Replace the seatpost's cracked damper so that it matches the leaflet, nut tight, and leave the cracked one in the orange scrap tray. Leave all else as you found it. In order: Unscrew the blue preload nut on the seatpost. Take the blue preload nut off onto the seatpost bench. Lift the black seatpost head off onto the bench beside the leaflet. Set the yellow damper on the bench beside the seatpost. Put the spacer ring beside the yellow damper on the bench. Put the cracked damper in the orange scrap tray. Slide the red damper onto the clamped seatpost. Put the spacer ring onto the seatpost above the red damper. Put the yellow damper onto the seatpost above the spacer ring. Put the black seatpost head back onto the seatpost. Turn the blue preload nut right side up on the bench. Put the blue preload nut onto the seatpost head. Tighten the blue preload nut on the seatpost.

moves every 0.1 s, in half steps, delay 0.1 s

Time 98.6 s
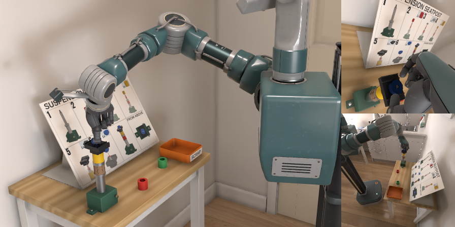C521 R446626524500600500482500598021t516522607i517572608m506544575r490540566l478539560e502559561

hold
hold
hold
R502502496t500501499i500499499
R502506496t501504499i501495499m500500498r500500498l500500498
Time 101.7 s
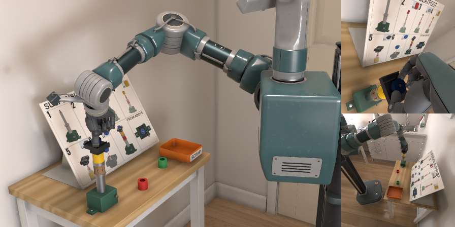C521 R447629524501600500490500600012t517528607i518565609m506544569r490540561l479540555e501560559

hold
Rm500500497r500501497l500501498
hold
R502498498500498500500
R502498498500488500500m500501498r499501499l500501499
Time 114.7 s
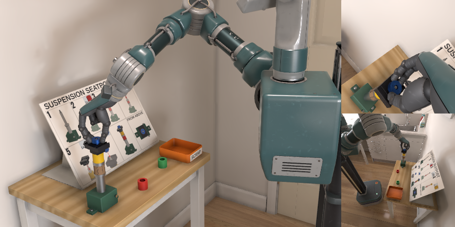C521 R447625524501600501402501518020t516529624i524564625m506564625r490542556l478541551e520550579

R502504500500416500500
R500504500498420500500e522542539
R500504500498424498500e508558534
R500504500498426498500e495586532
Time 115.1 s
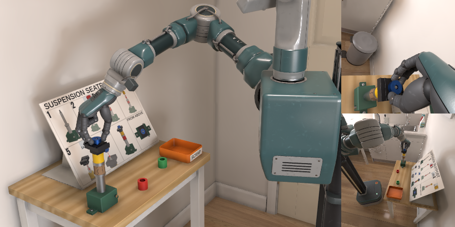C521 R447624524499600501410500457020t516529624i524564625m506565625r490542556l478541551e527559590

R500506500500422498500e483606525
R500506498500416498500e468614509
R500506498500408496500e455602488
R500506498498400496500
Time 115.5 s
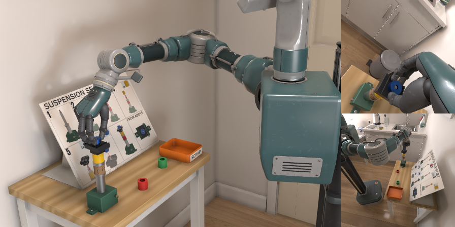C521 R447624524498600501450500414020t516529624i524563625m506564624r490542556l478541551e523578595

R500506498498394496500t498512497m500495499
R500506498500392496500
R502506498500390496500e428500423
R502506496500390496500
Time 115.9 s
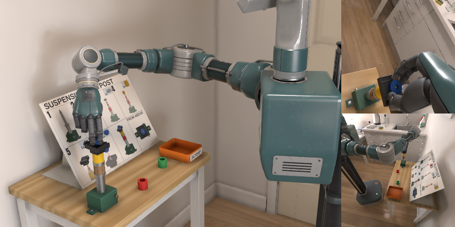C521 R447624524498600500525501403020t516529624i524563625m506564625r490542556l478541551e511588585

R502504496502394496500e436490411
R502504496502408496500e448488419
R502504496502420496500e463470430
R502502496502430496500t499508498i499495499m500497499e473448435
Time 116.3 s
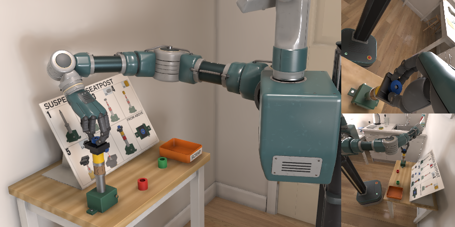C521 R446624524499600499583501444020t515529624i524563625m506564625r490542556l478541551e498585568

R502502496502448498500t500502500i500499500m500499500e486446451
R502500498500468498500t500499500i500501500m500501500e493462468
R502502498500486498500t500499500i500501500m500502500
R502502498t500498500i500502500m500502500
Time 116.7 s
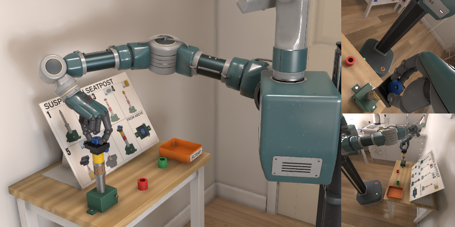C521 R446625524499600499597500474023t515527624i524565625m506565625r490542556l478541551e495575559

Rt500498500i500502500m500503500
Rt500496500i500505500m500505500
Rt500498500i500505500
Rt500498500i500505500m500504500
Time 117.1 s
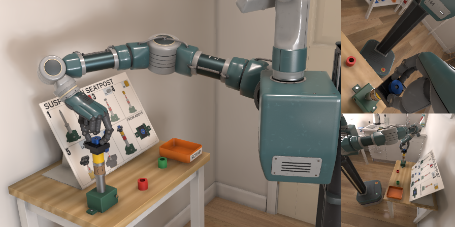C521 R446625524500600499597500474027t515525624i524566625m506569625r490542556l478541551e495575558

R502500496500506500500t500498500i500505500m500501500
R502500496500516500500t500498500m500499500
R502500498500544502500t500498500e511500527
R502502500500580502500t500498500i500500501
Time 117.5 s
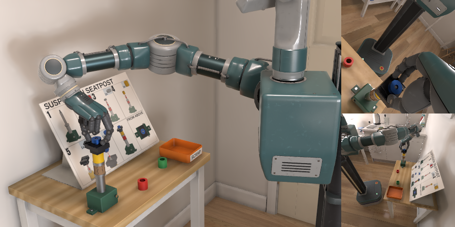C521 R446625524500600499594500466032t515524624i524572625m506570625r490542556l478541551e495575559

R502500500500604502500i500498500e544496578
R502500500498612502500i500498500e558488587
R502500498498612502500t501496500
R500502498498612502500t501497501e574482580
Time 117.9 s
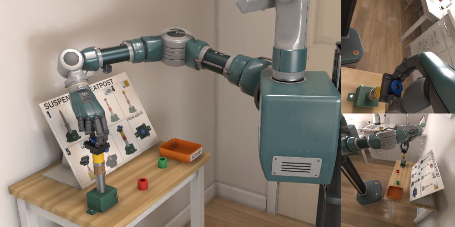C521 R447625524500600500546501411033t515523624i524568624m506574626r490542556l478541551e504573574

R496502500498614502500t500500501i501502501m499494499
R496502502500614502500t500502500m499492499e576456552
R500498500500608504500
R498498500500596504500i498500500m500500499e552428506
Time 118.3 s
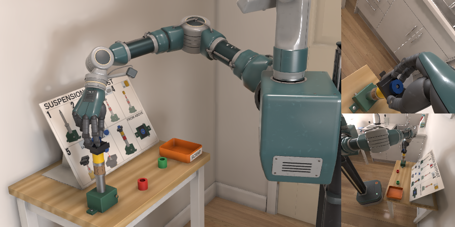C521 R448625524501600501459501409031t515523624i528569625m506570625r490542556l478541551e522563589

R492498500500588504500m500500499
R488496501500576506500i495502500m500499500e526402457
R484494505500564506500m500498500e519400439
R482492509502558506500i494507501e511406426
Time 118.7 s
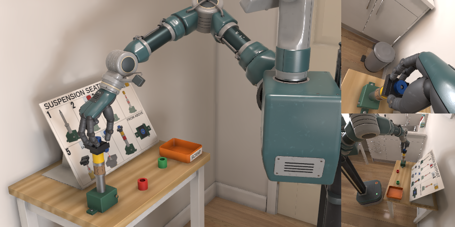C521 R449626522502600500421501438029t515524624i528563624m506572625r490542556l478541551e527550585

R479492513502558504500i494509501e507430436
R479492517502562504500i494512502m500496500e502454452
R477490519500568504500i494515502e496464456
R475492523502570504500m500494499e492470454
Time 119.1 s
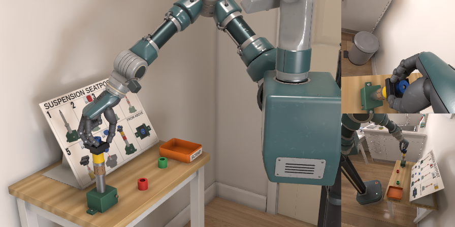C521 R448625522500600501404500473031t515523624i524567625m506572626r490542556l478541551e528537573

R496498502500568502500i501501500m500499499r500499501l500499501e484486463
R504496492502584500500i503498500m500502500r500499504l501498502e465512476
R504498492502602500500r500499504l500499504e445534483
R500500496500612502500t500499501m500502501e429554483
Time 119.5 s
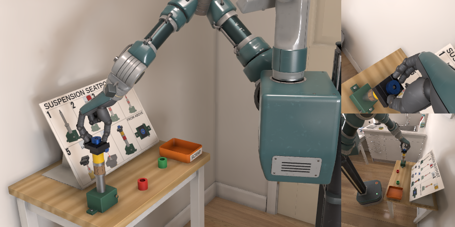C521 R447625524501600500404501529032t515523624i523572625m506570625r490541558l478540553e525534567

R500500496500614502500r500500502l500500502e423564478
R502500498500612500500r500500502l500500502
R504500498500612500500
R504498494500612500500r500500502l500500502e443542443
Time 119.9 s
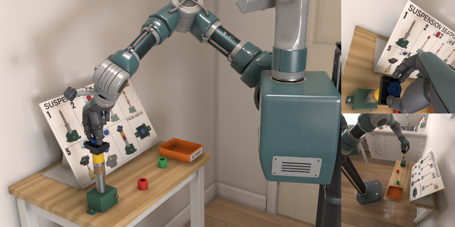C521 R446625525500600500456500590034t515522625i524572625m506571626r490541561l478540556e510544561

R502500494500612500500r500500502
R502502500500612498500r500500502l501500502
R502500498500608500500t500503500i500498500m500497500r500499503l501499502e466534454
R502498496500580500500t500506500i500495500m500495500
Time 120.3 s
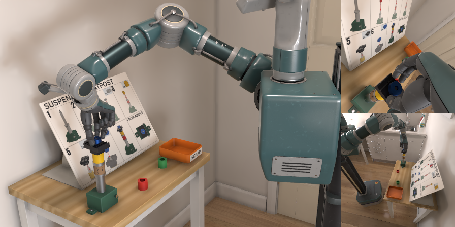C521 R446625524501600500537500593034t515522625i524571625m506571626r490541564l478540558e500553550

R502498496500546500500t500506500m500494500
R502500498500514500500t500506500i500495500m500495500
R502500500500488500500t500501500i500498500m500499500
R502500498500448500500t501506498m500498498
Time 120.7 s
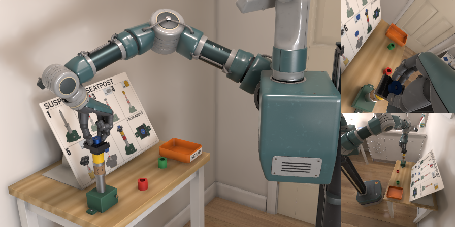C521 R446625524501600500561500579023t515527625i524566625m506565626r490540566l479539559e497556546

R502500500500410500500t501512497i499497499m500495498r500500497l500500498e525468523
R502498498500392500500t501516495i499495498m500494497l501500497
R502498500502388500500t500514496m500494498r500500497
R502498500502388500500t499514496i499495499m500493498r500500497l501501497e543476564
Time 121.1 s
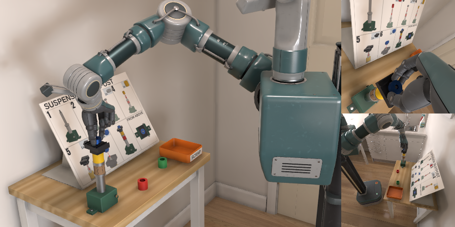C521 R446625524501600500501500600020t517529624i524564625m506564625r490540563l479539557e502551551

R502498500500388500500r500500497
R502498500500386500500m500494498r500500497l500500498e552496585
R502498500500386500500t498515496r500500497l500500498
R502500500500388500500e558522591
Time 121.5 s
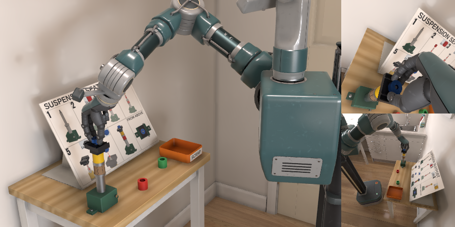C521 R447625524501600500427500568020t517529624i523564625m506564625r491540560l479539554e512547566

R502500500500388500500r500501498l500501498
R502500500500396500500
R500502500500408500500e539542560
R500502500500414500500t497513496r499501499l500501499
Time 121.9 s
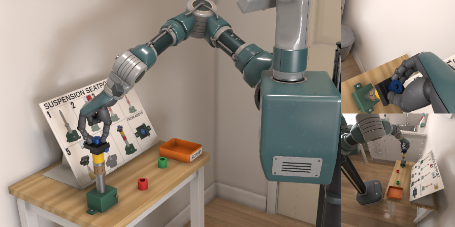C521 R447625524500600501400501497020t517530624i523565625m506565625r491541557l479540552e523554584

R500502500500418500500
R498502500498422500500e504570536
R498502500498422500500r500501499l500501499e493592532
R498504500500418498500e477608519
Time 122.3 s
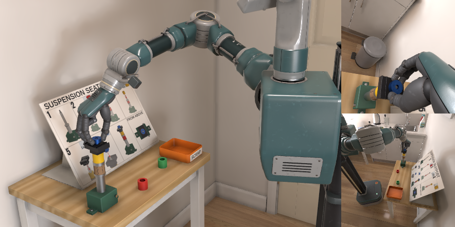C521 R447624524500600501419500441020t516529624i523564625m506565625r490541557l478541551e527564592

R498504498500414498500e466608502
R500504498500406498500e451588480
R500504498500394498500
R500504498500388496500
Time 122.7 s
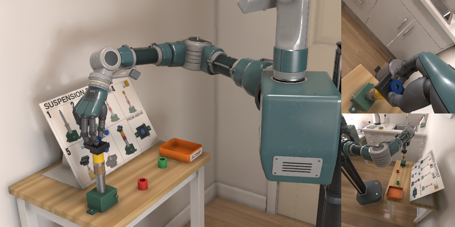C521 R447624524499600501473501404020t516529624i523564625m506564625r490542556l478542551e520584593

R500504496500386496500e425516426
R500504496500386496500e426494414
R502502496500388496500
R502502496500400498500t497514496r500501500
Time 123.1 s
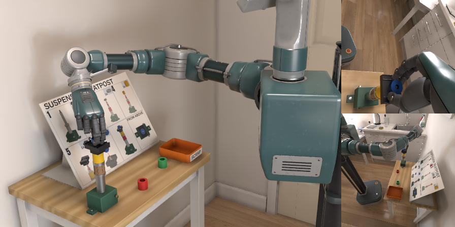C521 R446624524499600500553501415020t516529624i523564625m506564625r490542556l478542551e505587578

R502502496500416498500e457478428
R502502496502424498500t497512497i500496499m500495499e471450435
R502500496502438498500t499506499i500498500m500498500e481442443
R502500496502458498500t501500500i500501500m500499500r500499500e490454457
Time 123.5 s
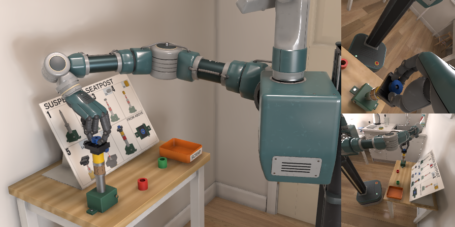C521 R446624524499600499592500461020t515529624i524564625m506564625r490543556l478542551e496581564

R502500498500478500500t501499500m500501500
R502500498500492500500t500499500i500502500m500502500e497490488
Rt500498500i500502500m500503500
Rt500496500i500504500m500504500
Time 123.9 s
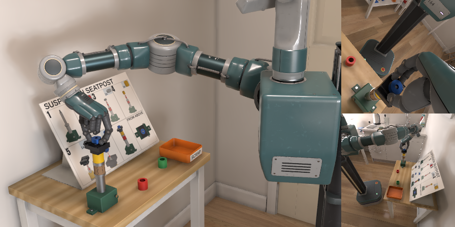C521 R446625524500600499597500474024t516527625i524566625m506566625r490542556l478542551e495574558

Rt499495500i500506500m500505500r500499504l500498504
Rl501497504
R502500498500504500500r500499507l500499504
R502500498500516500500i500500501l500500502
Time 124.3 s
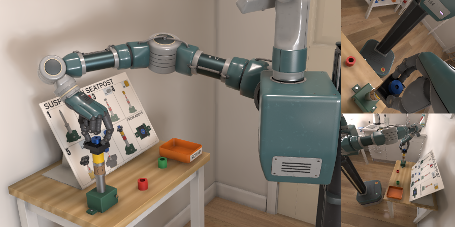C521 R446625524500600499597500474034t515522625i524572625m506571625r490541560l478540554e495574558

R502500498500540500500t499499499i500499500r500500504l500500502
R502500498500576502500e526500553
R502500498500602502500t500499500r500500502l500500502
R504500500500610500500t501500500e556490585
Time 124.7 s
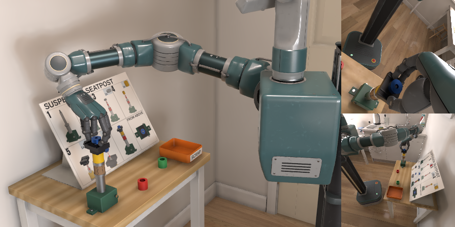C521 R446625524499600500579501438035t514522624i524571625m506571625r490541565l478540556e498574564

R502500498498612502500l500500502
R500500496498612502500l501499502e574478580
R500500498498614502500t502505500i500500501
R498502500500614502500t501509499i500497500m500492498r500500498l501500499e574458551
